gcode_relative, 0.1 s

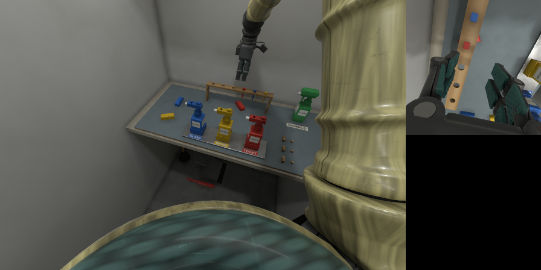R 819 -384 235, -1 0 -100, -84 54 1, 56. Camera 126 -19 643, 63 -14 -76, -22 -97 0

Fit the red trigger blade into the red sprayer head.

G91 G1 X2.6 Y-5.0 Z-9.1
